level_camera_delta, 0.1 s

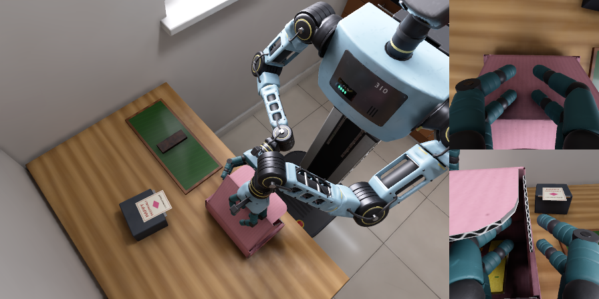R 60 952 382, -76 24 -60, -61 3 79, 30, tips 18 -23 131, 19 23 131, -19 24 131, -19 -22 131. L 91 891 263, -21 96 -18, -65 0 76, 19, tips 18 18 132, 19 -17 131, -19 -18 131, -19 18 131. Base. Camera 1079, 4 89 46, 100 -4 0

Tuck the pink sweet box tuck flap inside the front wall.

R517495513500500500499t500500500i500500500m500498500r500499500 L500500500500500500501t500500500i500500500m500499500r500500501 B500500500
